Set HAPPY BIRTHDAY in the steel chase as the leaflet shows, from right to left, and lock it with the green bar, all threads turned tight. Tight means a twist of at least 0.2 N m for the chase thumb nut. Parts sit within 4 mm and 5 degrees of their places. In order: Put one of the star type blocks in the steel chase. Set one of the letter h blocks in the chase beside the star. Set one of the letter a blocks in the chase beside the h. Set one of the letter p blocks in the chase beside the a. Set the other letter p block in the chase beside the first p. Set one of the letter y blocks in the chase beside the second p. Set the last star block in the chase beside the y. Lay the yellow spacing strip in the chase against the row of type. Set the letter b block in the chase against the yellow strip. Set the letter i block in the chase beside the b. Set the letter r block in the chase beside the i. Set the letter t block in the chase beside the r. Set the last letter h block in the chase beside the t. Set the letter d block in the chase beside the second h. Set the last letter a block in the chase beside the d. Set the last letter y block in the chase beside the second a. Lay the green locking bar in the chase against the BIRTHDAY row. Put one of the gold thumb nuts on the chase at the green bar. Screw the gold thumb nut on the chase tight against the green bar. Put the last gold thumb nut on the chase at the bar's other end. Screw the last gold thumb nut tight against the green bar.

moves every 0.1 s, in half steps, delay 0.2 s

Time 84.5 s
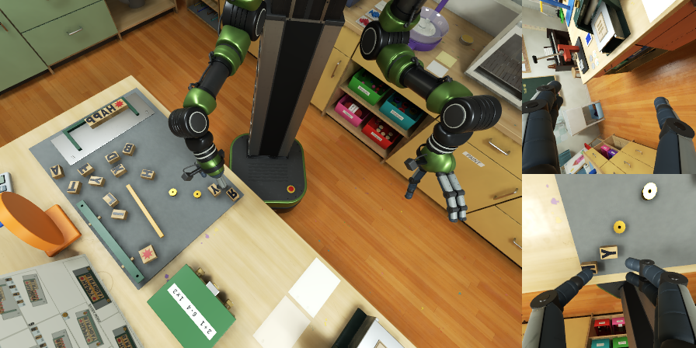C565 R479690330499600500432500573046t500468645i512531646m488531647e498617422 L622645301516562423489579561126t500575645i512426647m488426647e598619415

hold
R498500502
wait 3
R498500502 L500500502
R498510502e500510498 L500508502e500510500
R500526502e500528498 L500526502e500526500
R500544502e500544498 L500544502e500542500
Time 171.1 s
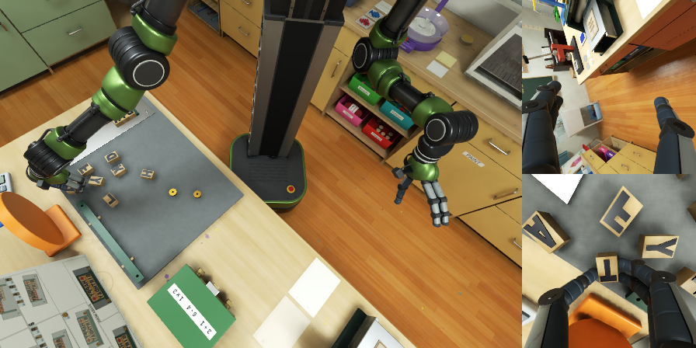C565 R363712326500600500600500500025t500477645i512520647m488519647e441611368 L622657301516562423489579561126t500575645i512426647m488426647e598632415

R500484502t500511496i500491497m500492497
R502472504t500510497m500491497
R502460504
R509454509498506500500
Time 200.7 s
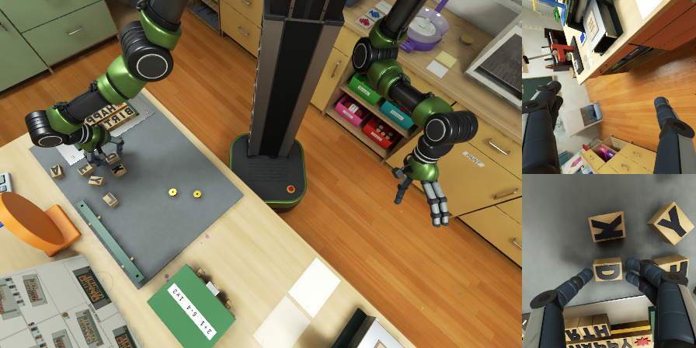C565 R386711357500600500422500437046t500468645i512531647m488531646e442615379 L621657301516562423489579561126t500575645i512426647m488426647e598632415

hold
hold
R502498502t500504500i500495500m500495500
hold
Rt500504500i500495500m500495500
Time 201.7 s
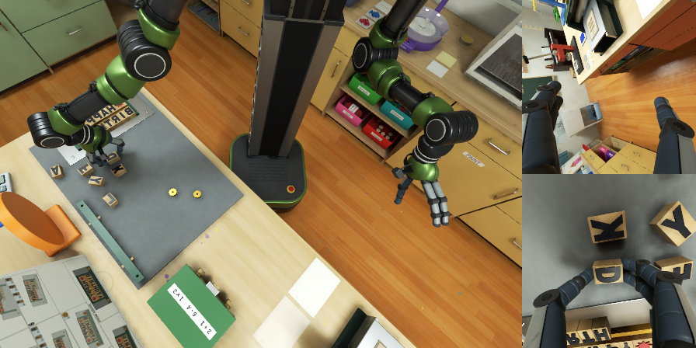C565 R386713357500600500422500437038t500471645i512525647m488526647e441615378 L622657301516562423489579561126t500575645i512426647m488426647e598632415

R502494502m500493498
R502488502i500491498m500491498
R502480502
R502474502
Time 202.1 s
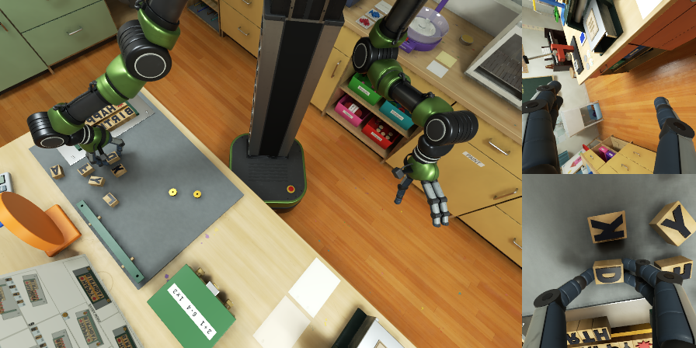C565 R386712357500600500422500437035t500473645i512526647m488526646e441615378 L622657301516562423489579561126t500575645i512426647m488426647e598632415

R502470502497500504500
R502470504494500513500
R503472506492498519500
R503470506491494523500
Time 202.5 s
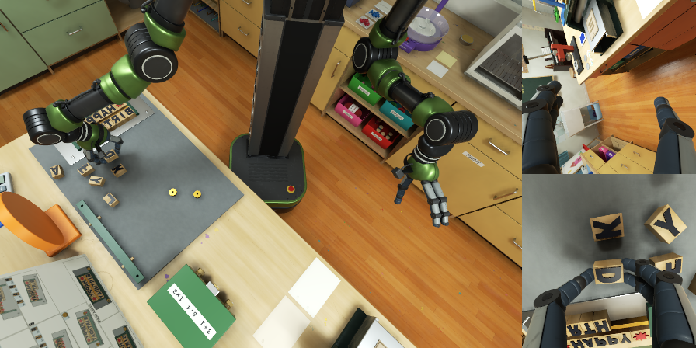C565 R386708356498600499422498437035t500473645i512525647m488525646e444617380 L622657301516562423489579561126t500575645i512426647m488426647e598632415

R497470510496480517500
R490472517503460508500
R481478525508440499500
R476488531512426498500
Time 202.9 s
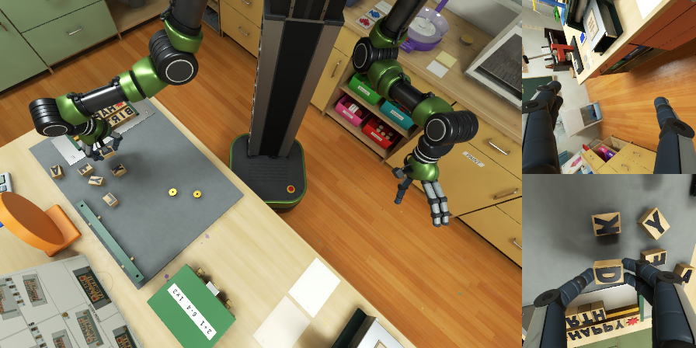C565 R386703358488599495427487433035t500473645i512525647m488525646e455624385 L622657301516562423489579561126t500575645i512426647m488426647e598632415

R472496536512418497500
R471500538513412490500
R471500538512410486500
R471500538511410489500
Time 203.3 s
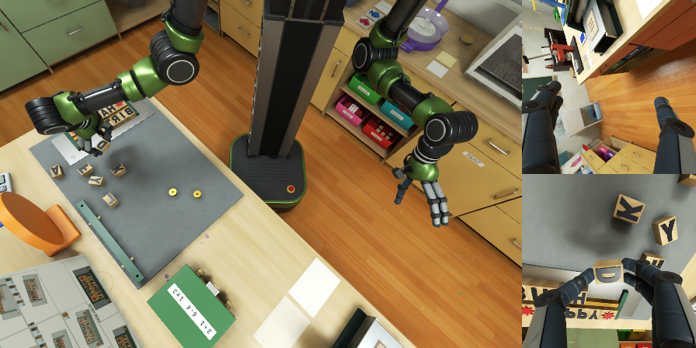C565 R381702363491600496463493407035t500473645i512525647m488525646e455624385 L621657301516562423489579561126t500575645i512426647m488426647e598632415

R471500538507410493500
R473500540504408498500
R473498538502410500500
R477498537502414502500
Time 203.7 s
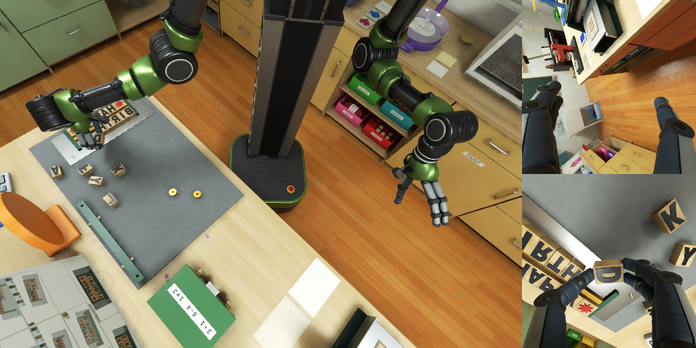C565 R376702369500600499516499401035t500473645i512525647m488525646e455624386 L622657301516562423489579561126t500575645i512426647m488426647e598632415

R478498531501426504500
R483500526500440502500
R488500520500460502500
R493500511500478502500
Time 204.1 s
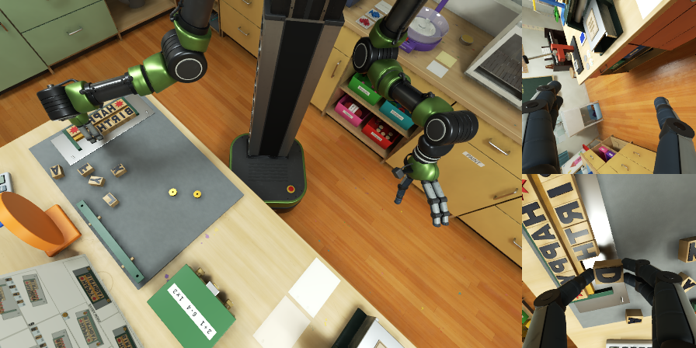C565 R371702375500600500561500421035t500473645i512525647m488525646e460627390 L622657301516562423489579561126t500575645i512426647m488426647e598632415

hold
R502498502
hold
hold
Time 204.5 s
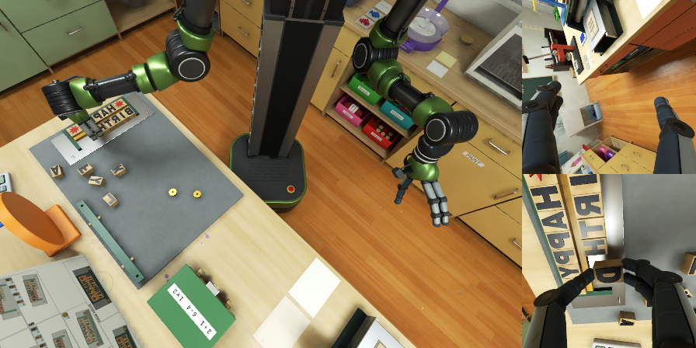C565 R370702376500600500572500430035t500473645i512525647m488525646e462627392 L622657301516562423489579561126t500575645i512426647m488426647e598632415

R502508502500504500500
R502516502502506498500
R502526500
R502528500
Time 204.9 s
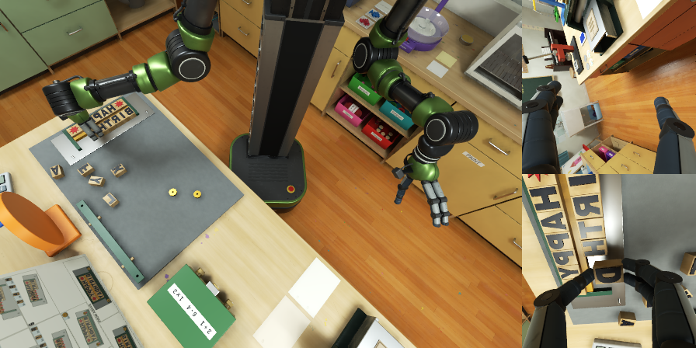C565 R370703376500600500571500429035t500473645i512525647m488525646e462627392 L622657301516562423489579561126t500575645i512426647m488426647e598632415

R502528500
R502524502
R502518502
R502512504
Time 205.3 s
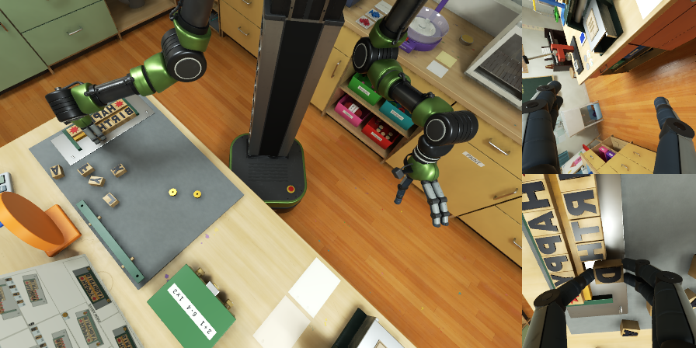C565 R370708376501600501570500428035t500473645i512525647m488525646e460627391 L622657301516562423489579561126t500575645i512426647m488426647e598632415

R502508504
R503506506
R505506505
R505504507
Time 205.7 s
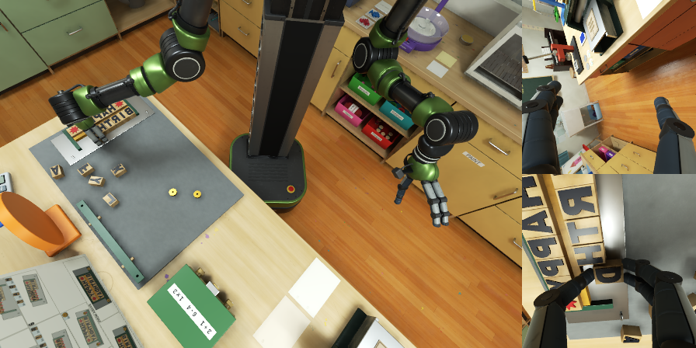C565 R370711376501600501570500428035t500473645i512525647m488525646e459626391 L622657301516562423489579561126t500575645i512426647m488426647e598632415

hold
hold
hold
hold
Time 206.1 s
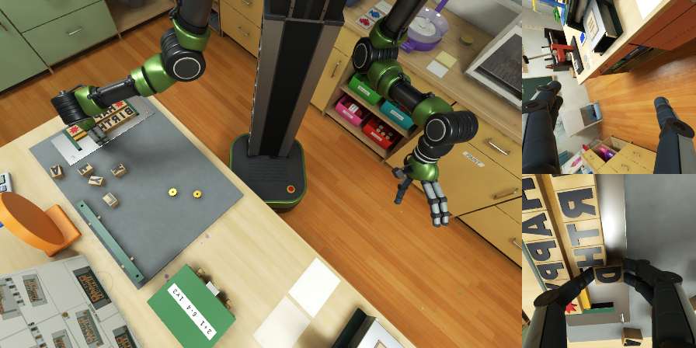C565 R371712377500600501570500428035t500473645i512525647m488525646e459626391 L622657301516562423489579561126t500575645i512426647m488426647e598632415

hold
R504498501
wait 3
Rt500507498i500493498m500494498
Rt500503500i500498500m500498500
Rt500499500i500501500m500501500
Rt500498500i500502500m500502500
R502498504t500497500i500503500m500503500
Rt500497500i500503500m500503500
Rt500498500i500503500m500503500
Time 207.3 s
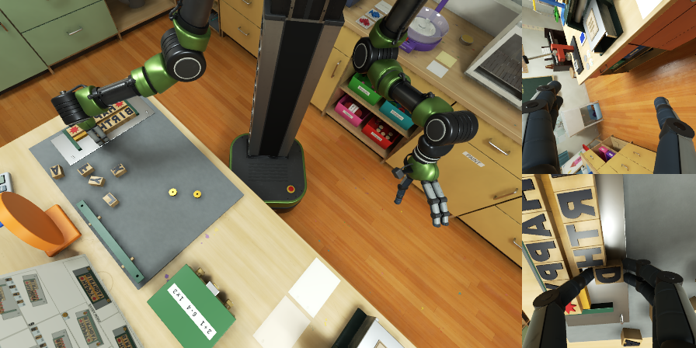C565 R371712377501600501570500428038t500471645i512527647m488527647e460626391 L622657301516562423489579561126t500575645i512426647m488426647e598632415

Ri500503500
R502498502500500502500
R502494500509498509500t500499500
R504492499517498520500
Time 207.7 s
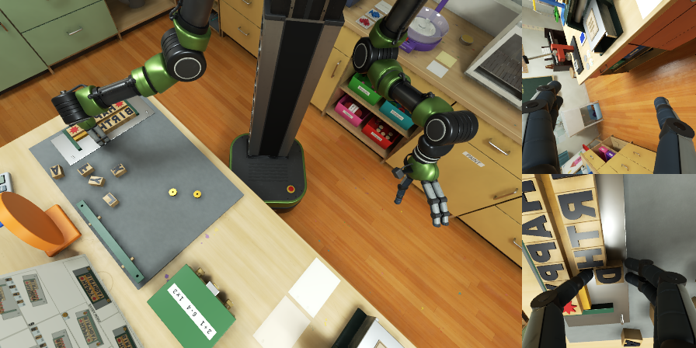C565 R371712377501600501570500428044t500469645i512530647m488530647e460627391 L622657301516562423489579561126t500575645i512426647m488426647e598632415

R502488500524496527500
R500488502526496531500
R495490509523496525500
R490492513516498518500
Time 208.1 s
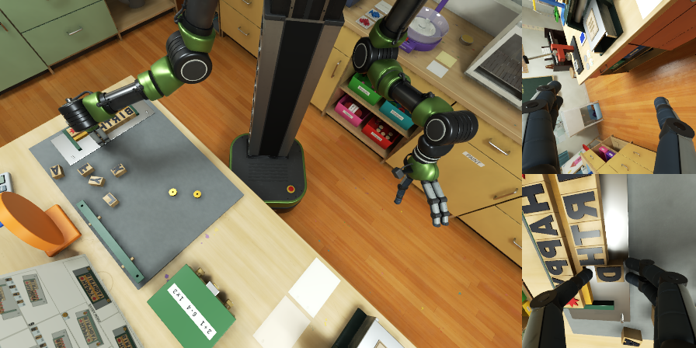C565 R371710377489599511570515430046t500468645i512531647m488531647e463628391 L622657301516562423489579561126t500575645i512426647m488426647e598632415

R486494516
R484496518
R486498516
R489498511
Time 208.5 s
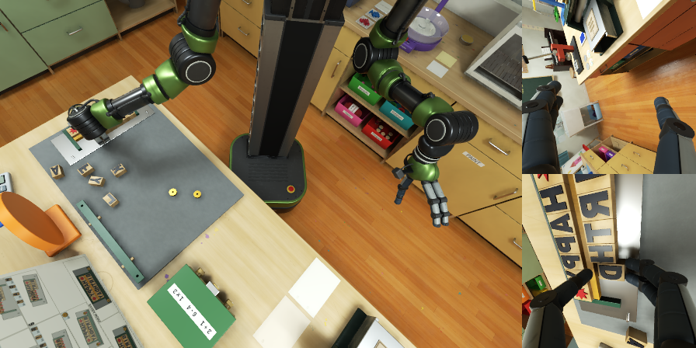C565 R369709379479596520569529433046t500468645i512531647m488531647e465628390 L622657301516562423489579561126t500575645i512426647m488426647e598632415

R495498507
hold
hold
R506496499
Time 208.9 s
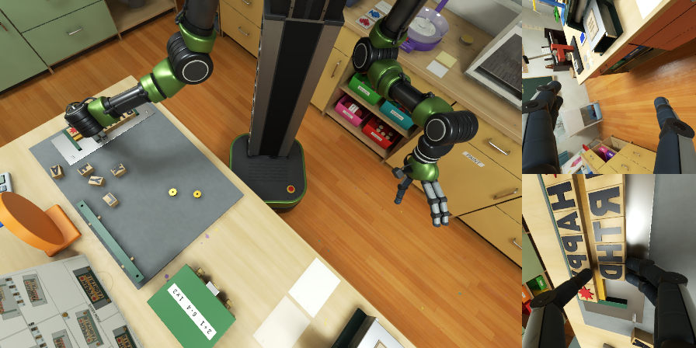C565 R367709381479596520569529433046t500468645i512531647m488531647e464628390 L622657301516562423489579561126t500575645i512426647m488426647e598632415

R511490495
R513478492
R509464493500502500500
R506460485500510500500
R505462475498522498500
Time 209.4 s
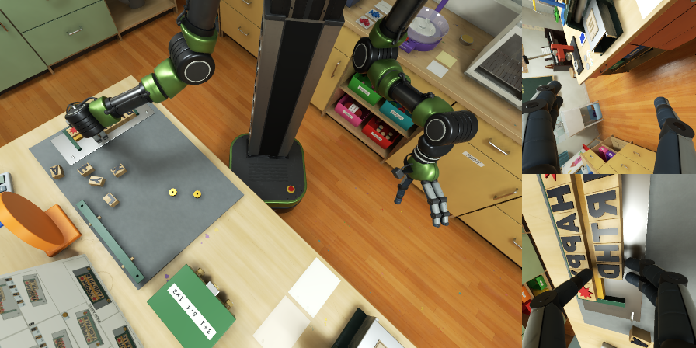C565 R368709380479596520568529433046t500468645i512531647m488531647e465628390 L622657301516562423489579561126t500575645i512426647m488426647e598632415

R503460457493540495500
R503454443487554490500
R503442429476566487500
R505436425470572484500
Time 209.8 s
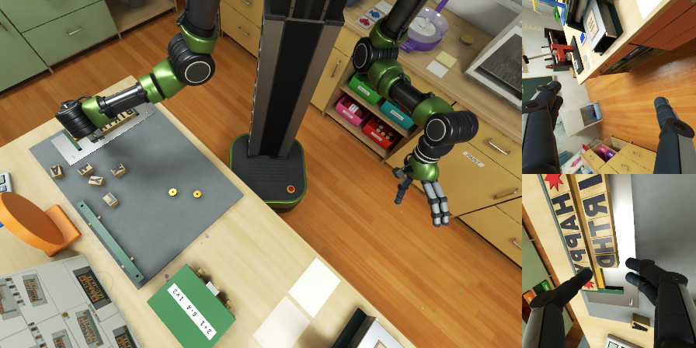C565 R369701376482596521561527425046t500468645i512531647m488531647e463627388 L622657301516562423489579561126t500575645i512426647m488426647e598632415

R504434423466574486500
R507436427468572490500
R506444439477562495500
R506454451488548498500
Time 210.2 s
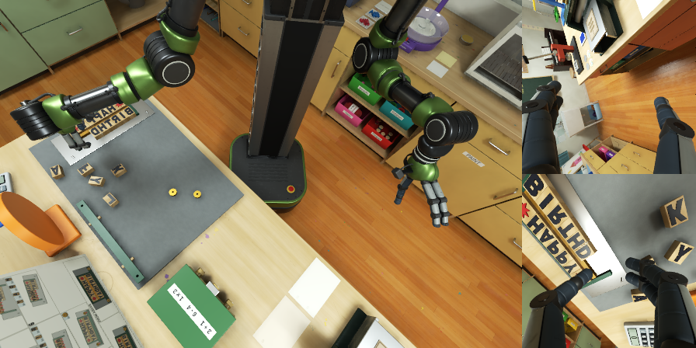C565 R370693365494599512532513406046t500468645i512531647m488531647e452621381 L621657301516562423489579561126t500575645i512426647m488426647e598632415

R504472471494530497500
R502486488498514498500
hold
hold
